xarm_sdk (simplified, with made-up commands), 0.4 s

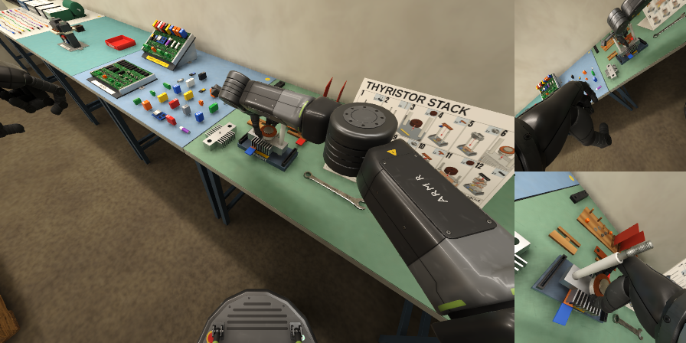R 643 -26 100, -7 -15 -99, 81 -59 3, 42, tips 15 19 124, 24 73 125, 6 78 125, -10 43 56, -22 42 51. L 406 401 318, 0 0 -100, -82 57 0, 30, tips 16 -16 107, 16 -78 108, 6 -44 74, -10 -40 66, -21 -39 59. Base. Head 0 48. Camera 106 3 560, 62 0 -79, 0 -100 0
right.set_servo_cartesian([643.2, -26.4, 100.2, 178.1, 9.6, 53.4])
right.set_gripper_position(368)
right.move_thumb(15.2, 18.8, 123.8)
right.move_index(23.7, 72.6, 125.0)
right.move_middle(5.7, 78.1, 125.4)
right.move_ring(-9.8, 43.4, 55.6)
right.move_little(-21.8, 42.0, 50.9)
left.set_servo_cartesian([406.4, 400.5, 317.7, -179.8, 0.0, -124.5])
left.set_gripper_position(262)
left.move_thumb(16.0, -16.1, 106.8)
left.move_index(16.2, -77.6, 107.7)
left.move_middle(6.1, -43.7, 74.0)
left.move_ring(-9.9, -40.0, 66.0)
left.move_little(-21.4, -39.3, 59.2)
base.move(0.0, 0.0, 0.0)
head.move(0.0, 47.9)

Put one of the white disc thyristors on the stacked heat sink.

right.set_servo_cartesian([643.1, -25.1, 90.8, 178.2, 10.4, 53.4])
right.set_gripper_position(238)
right.move_thumb(15.7, 36.6, 119.9)
right.move_index(23.3, 68.4, 124.4)
right.move_middle(6.3, 65.7, 121.9)
right.move_ring(-10.0, 43.7, 55.4)
right.move_little(-21.5, 41.9, 50.9)
left.set_servo_cartesian([406.3, 400.5, 317.7, -179.7, 0.0, -124.5])
left.set_gripper_position(265)
left.move_thumb(15.9, -15.9, 106.6)
left.move_index(16.3, -77.5, 107.6)
left.move_middle(6.1, -43.7, 74.1)
left.move_ring(-9.9, -39.8, 65.4)
left.move_little(-21.3, -39.3, 59.2)
base.move(0.1, 0.0, 0.0)
head.move(0.1, 48.0)
